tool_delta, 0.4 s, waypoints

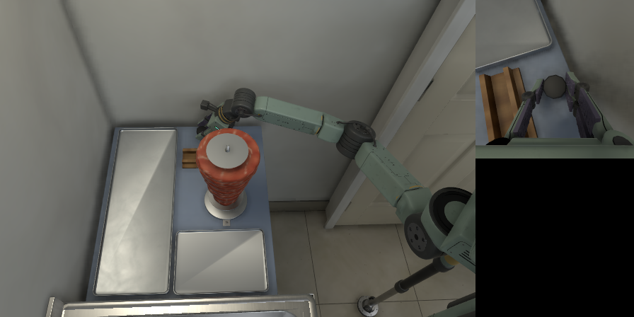R -80 1057 798, -55 82 17, 30 0 95, 38. Base. Camera 1089, 4 84 54, 100 -4 0

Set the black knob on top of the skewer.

R544461374510509486494 B500500500
